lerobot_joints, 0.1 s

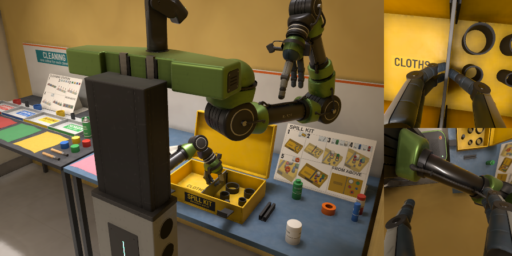R joints 29 79 128 20 115 -14, 234 -344 1460, 0 0 -100, 100 0 0, 126, tips 0 -75 146, 12 74 147, -12 74 147. L joints -22 -4 115 28 -84 111, 462 35 888, 26 7 -96, 2 -100 -7, 0, tips 0 7 144, 12 -9 147, -12 -9 146. Torso joints 653. Base. Camera -759 -637 1736, 78 51 -38, 54 -84 -1
{"right_j1.pos": 28.7, "right_j2.pos": 79.3, "right_j3.pos": 128.0, "right_j4.pos": 19.9, "right_j5.pos": 114.9, "right_j6.pos": -14.0, "right_grip.pos": 100, "right_thumb_x.pos": 0.0, "right_thumb_y.pos": -74.8, "right_thumb_z.pos": 145.6, "right_index_x.pos": 11.5, "right_index_y.pos": 73.6, "right_index_z.pos": 146.7, "right_middle_x.pos": -11.5, "right_middle_y.pos": 73.6, "right_middle_z.pos": 146.7, "left_j1.pos": -22.1, "left_j2.pos": -3.9, "left_j3.pos": 115.4, "left_j4.pos": 27.7, "left_j5.pos": -83.9, "left_j6.pos": 111.2, "left_grip.pos": 0, "left_thumb_x.pos": 0.0, "left_thumb_y.pos": 7.5, "left_thumb_z.pos": 144.1, "left_index_x.pos": 11.5, "left_index_y.pos": -8.9, "left_index_z.pos": 146.5, "left_middle_x.pos": -11.5, "left_middle_y.pos": -8.8, "left_middle_z.pos": 146.4, "t1.pos": 653.1, "forward.pos": 0.0, "left.pos": 0.0, "turn_left.pos": 0.0}

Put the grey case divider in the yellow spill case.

{"right_j1.pos": 28.6, "right_j2.pos": 79.3, "right_j3.pos": 128.0, "right_j4.pos": 19.9, "right_j5.pos": 114.9, "right_j6.pos": -14.0, "right_grip.pos": 100, "right_thumb_x.pos": 0.0, "right_thumb_y.pos": -74.8, "right_thumb_z.pos": 145.6, "right_index_x.pos": 11.5, "right_index_y.pos": 73.6, "right_index_z.pos": 146.8, "right_middle_x.pos": -11.5, "right_middle_y.pos": 73.6, "right_middle_z.pos": 146.8, "left_j1.pos": -22.0, "left_j2.pos": -4.1, "left_j3.pos": 115.1, "left_j4.pos": 27.8, "left_j5.pos": -83.6, "left_j6.pos": 110.9, "left_grip.pos": 0, "left_thumb_x.pos": 0.0, "left_thumb_y.pos": 4.5, "left_thumb_z.pos": 142.6, "left_index_x.pos": 11.5, "left_index_y.pos": -6.5, "left_index_z.pos": 145.5, "left_middle_x.pos": -11.5, "left_middle_y.pos": -6.3, "left_middle_z.pos": 145.3, "t1.pos": 653.1, "forward.pos": -0.1, "left.pos": 0.0, "turn_left.pos": 0.0}
